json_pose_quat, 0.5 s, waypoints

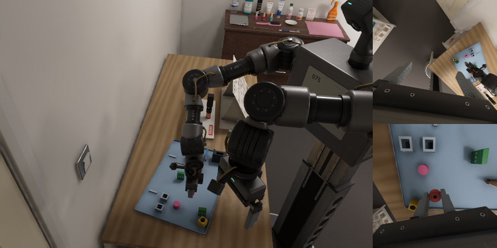R 504 -186 874, 1 0 -100, -54 -84 -1, 28. L 608 177 1338, 0 0 -100, 0 -100 0, 110. Base. Camera 929 482 1952, -37 -65 -66, -89 46 5
{"right": {"position": [0.504, -0.186, 0.874], "rotation": [0.002, -0.960, 0.280, -0.003], "gripper": 0.028}, "left": {"position": [0.608, 0.177, 1.338], "rotation": [0.000, 1.000, 0.000, 0.000], "gripper": 0.110}, "base": [0.000, 0.000, 0.000]}

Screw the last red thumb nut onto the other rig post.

{"right": {"position": [0.415, -0.351, 0.936], "rotation": [0.001, -0.999, 0.033, 0.000], "gripper": 0.017}, "left": {"position": [0.608, 0.177, 1.339], "rotation": [0.000, 1.000, -0.001, 0.000]}}
